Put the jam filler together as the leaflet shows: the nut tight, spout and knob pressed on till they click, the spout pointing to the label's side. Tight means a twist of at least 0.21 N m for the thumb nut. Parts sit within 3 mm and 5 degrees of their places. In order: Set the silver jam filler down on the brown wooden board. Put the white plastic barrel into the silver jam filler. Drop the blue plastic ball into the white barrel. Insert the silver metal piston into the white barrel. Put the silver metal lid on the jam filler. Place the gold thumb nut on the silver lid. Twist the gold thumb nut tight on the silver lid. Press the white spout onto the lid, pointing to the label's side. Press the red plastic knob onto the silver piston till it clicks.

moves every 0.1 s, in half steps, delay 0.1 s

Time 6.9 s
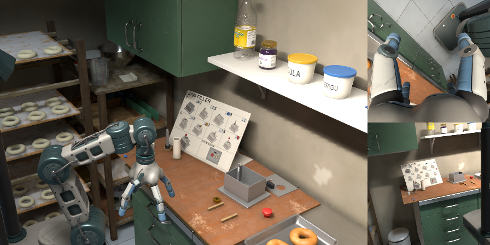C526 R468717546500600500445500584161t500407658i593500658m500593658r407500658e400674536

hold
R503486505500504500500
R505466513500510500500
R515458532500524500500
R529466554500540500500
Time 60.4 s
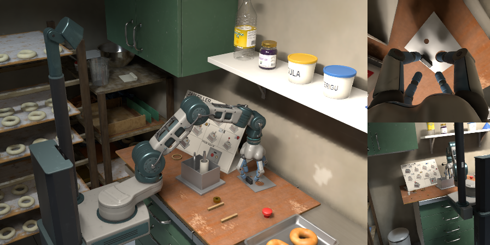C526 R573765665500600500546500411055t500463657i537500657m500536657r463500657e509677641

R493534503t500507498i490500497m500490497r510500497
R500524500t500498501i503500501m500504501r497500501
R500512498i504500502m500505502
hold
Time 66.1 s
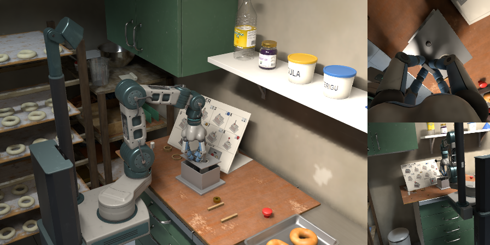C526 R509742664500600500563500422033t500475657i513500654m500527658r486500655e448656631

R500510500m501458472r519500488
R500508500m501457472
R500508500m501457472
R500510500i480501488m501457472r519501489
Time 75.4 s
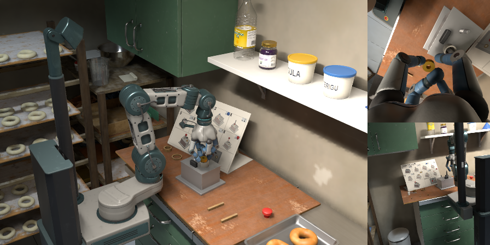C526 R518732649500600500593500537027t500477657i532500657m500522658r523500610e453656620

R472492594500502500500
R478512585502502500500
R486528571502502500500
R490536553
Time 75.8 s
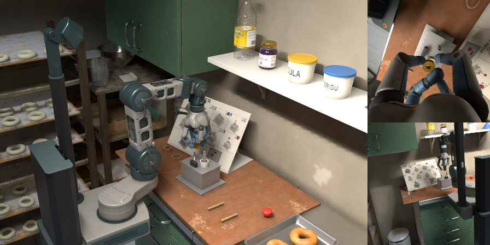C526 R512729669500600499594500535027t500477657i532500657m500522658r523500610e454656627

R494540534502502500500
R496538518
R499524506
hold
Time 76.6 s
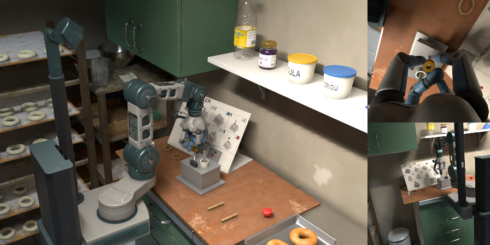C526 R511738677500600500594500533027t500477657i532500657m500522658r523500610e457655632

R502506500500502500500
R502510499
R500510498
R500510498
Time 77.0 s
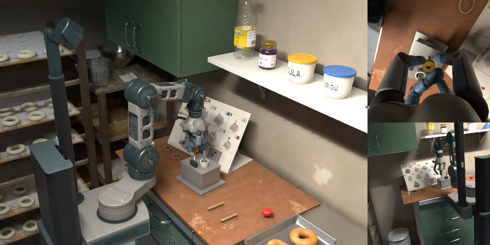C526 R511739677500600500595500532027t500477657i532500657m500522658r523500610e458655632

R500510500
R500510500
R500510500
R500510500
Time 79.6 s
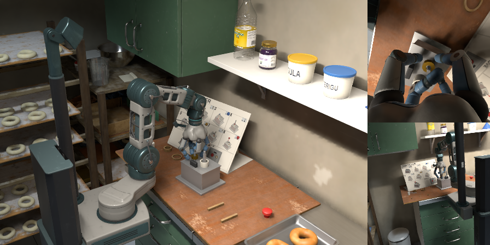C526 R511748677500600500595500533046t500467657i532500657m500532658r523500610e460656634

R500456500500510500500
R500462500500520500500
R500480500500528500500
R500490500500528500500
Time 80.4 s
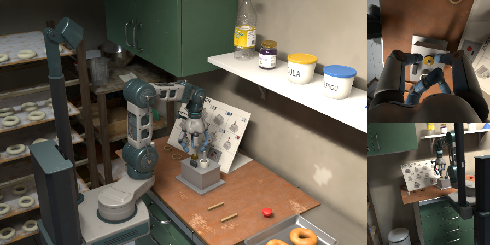C526 R511740677500600500600500507046t500467657i532500657m500533658r523500610e457656633

Re496500507
hold
hold
hold
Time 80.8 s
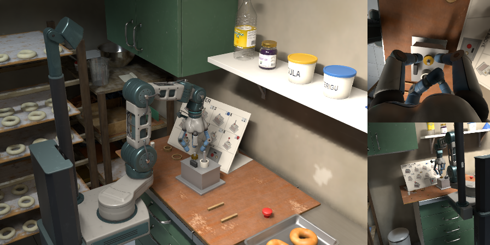C526 R511739677500600500600500502046t500467657i532500657m500533658r523500610e456655634

Rt500509501i507500500m500495501r498500506
hold
Rt500509500i507500500m500495500r498500506
Rt500504499i508500500m500493499r499500505
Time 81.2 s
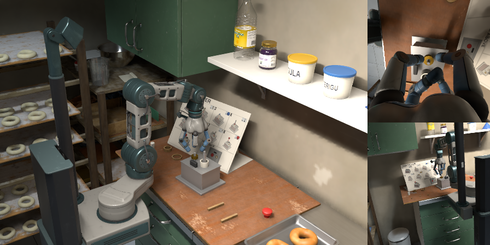C526 R511739677500600500600500502035t500475658i538500657m500529659r522500614e456655634

Ri508500500m500494499
Ri508500500
Ri508500500
hold
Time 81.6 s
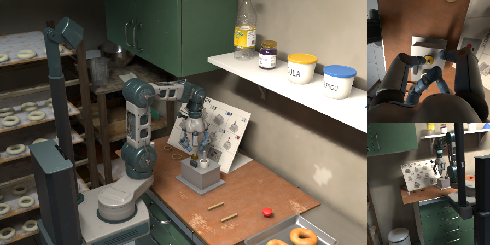C526 R511739677500600500600500502026t500478657i546500658m500523658r521500618e456655634

hold
hold
R499508512
R498516524
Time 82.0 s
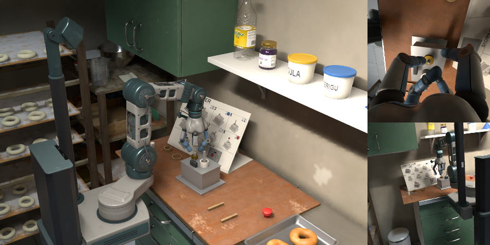C526 R511739677500600500600500502025t500478657i551500657m500522658r521500618e456655634

R498524528
R499530522
R499536512
R497536503
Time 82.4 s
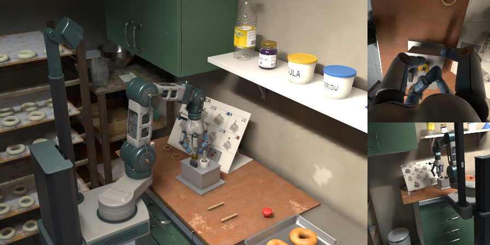C526 R511745682500600500600500502025t500478657i551500657m500522658r521500618e459656638

R482524500
R468510495
R483502484
R506500473
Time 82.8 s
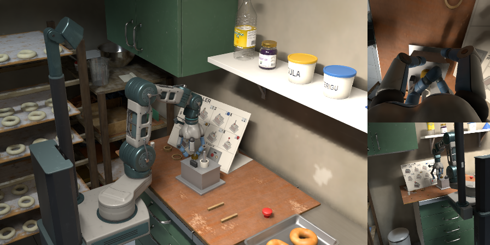C526 R507749682500600500600500502028t500478657i551500657m500525658r521500618e458656638

R515502462498502501500m500495498
R506500456m500496498
R491500457
R488500464
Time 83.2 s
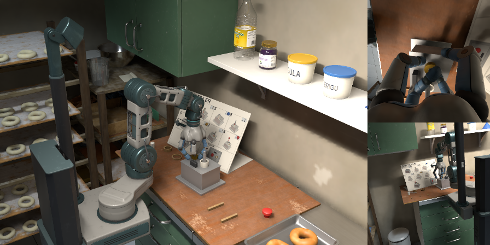C526 R509749676500600500600500502033t500478657i551500657m500529660r521500618e457656635

R516500477m500492498
R547500492
R536500512
R504500528
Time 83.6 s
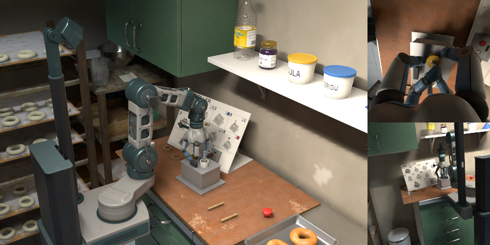C526 R514749672500600500600500502026t500477658i551500657m500523658r521500618e458656634

R491498537t500502500
R500500543t500506499
R515502540t500510497
R517500535t500515494
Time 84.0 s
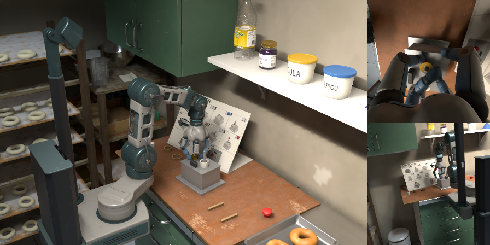C526 R512749679499600499600501502030t500473660i551500657m500522658r521500618e461656637

R483500521t500519492
R448500502t500517492
R458498484t500507495
R496498474t500493503
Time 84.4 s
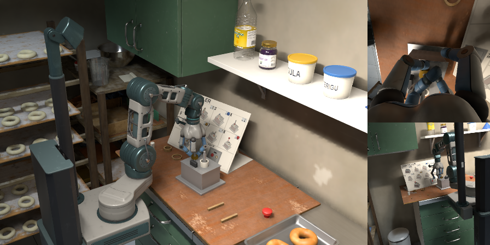C526 R507749682500600500600500502013t500491652i551500657m500523658r521500618e459656639

R512502464t500488506
R506500454t500489506m500497499
R491500457t500492503
R490502465t500494502
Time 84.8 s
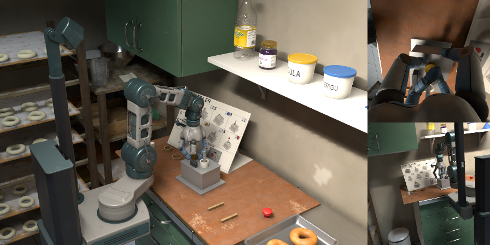C526 R509749676501600500600499502031t500480657i551500657m500530660r521500618e457656635

R518502477t500498501
R546500494t500501500
R536500514
R504500528t500501499
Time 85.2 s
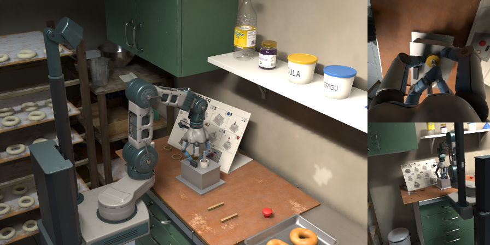C526 R514749672500600500600500502028t500477658i551500657m500524658r521500618e459656634

R491498537t500503498
R500500543t500507497
R516500539t500512495
R517500535t500516493
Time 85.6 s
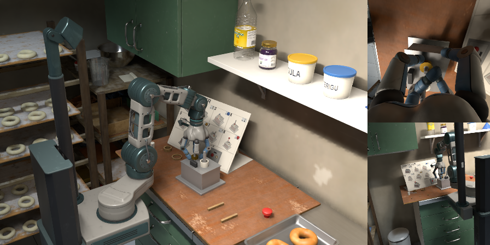C526 R512749679499600499600501502031t500473659i551500657m500523658r521500618e461656637

R483500521t500519492
R448500502t500517492
R459498482t500506497
R496498474t500492504
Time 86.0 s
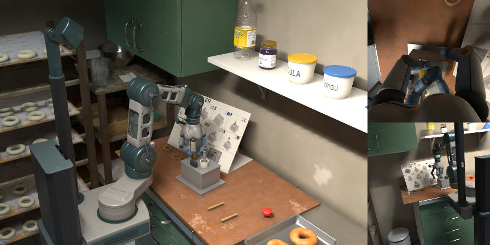C526 R507749682500600500600500502013t500492651i551500657m500524658r521500618e459656638

R514502464t500487506m500496498
R506500456t500489506m500496499
R489500458t500492504
R488500464t500495502
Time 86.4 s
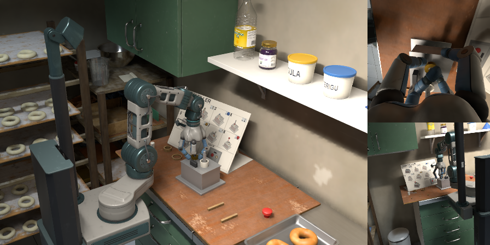C526 R509749676501600500600499502031t500480657i551500657m500530660r521500618e457656635

R518502477t500498500
R547502492t500501499
R538500513m500498499
R504500528
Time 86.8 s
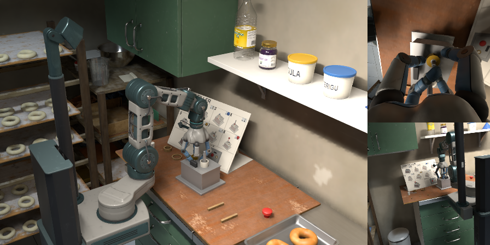C526 R514750672500600500600500502028t500477658i551500657m500523659r521500618e459656633

R491498537t500503499m500500499
R500500543t500507498
R515500540t500511497
R517500535t500516494
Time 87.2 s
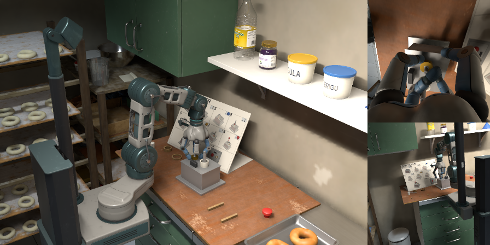C526 R512749679499600499600501502031t500473659i551500657m500523657r521500618e461656637

R483500521t500518493
R448500502t500517492
R459498482t500506496
R496498474t500492503
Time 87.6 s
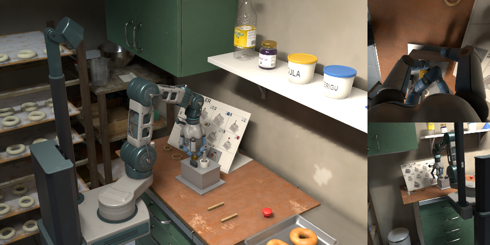C526 R507749682500600500600500502014t500492652i551500657m500524658r521500618e459656638

R514502464t500487506m500496499
R506500456t500489505m500496499
R491500459t500493503
R490500465m500494498
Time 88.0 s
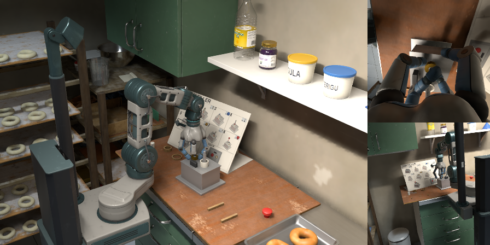C526 R509749676500600500600500502031t500480657i551500657m500530660r521500618e457656635

R518500477t500499500
R546500494
R536502512
R504502528m500499500
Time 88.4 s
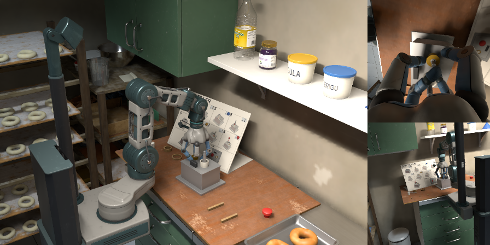C526 R514749672500600500600500502028t500477658i551500657m500524658r521500618e459656633

R491498537t500503500
R500500543t500506499
R515500540t500510497
R517500535t500515494
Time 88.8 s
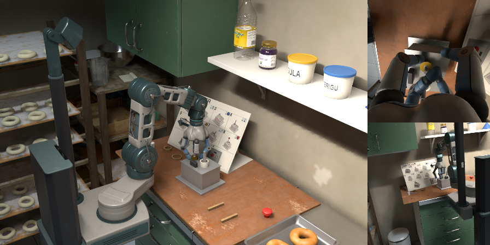C526 R512749679499600499600501502032t500473660i551500657m500524658r521500618e461656637

R483500521t500519492
R448500502t500517491
R458498484t500508495
R496500474t500493503
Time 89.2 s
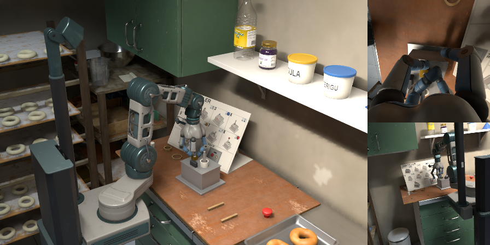C526 R507749682500600500600500502014t500492651i551500657m500525658r521500618e459656638

R512502464t500487506
R506500456t500488506
R491500457t500490504
R488500464t500496502m500494498
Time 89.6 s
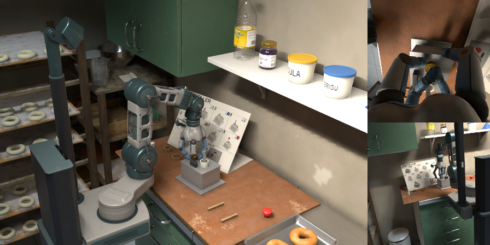C526 R509749676501600500600499502032t500479657i551500657m500530660r521500618e457656634

R503500480t500499500
R520500492m500496499
R523502499t500501499
Rt500501500
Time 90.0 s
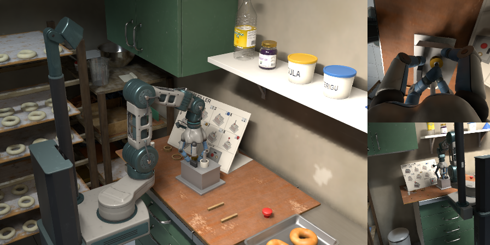C526 R510749672500600500600500502029t500477658i551500657m500525658r521500618e457655632

hold
hold
hold
R514500501
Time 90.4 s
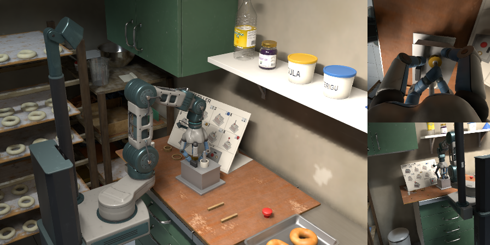C526 R511749672500600500600500502028t500478658i551500657m500525659r521500618e458655633

R526498502
R517500514
R496500526
R491500539t500503499m500499500
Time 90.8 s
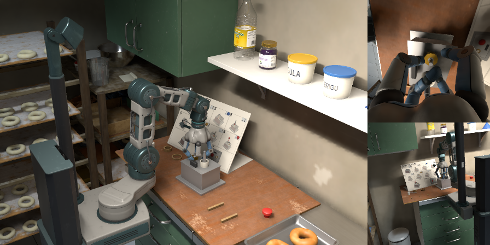C526 R513749673499600499600501502031t500475658i551500657m500525659r521500618e461656634

R500500543t500507497
R515500540t500511495
R517500533t500516493
R483500519t500518492
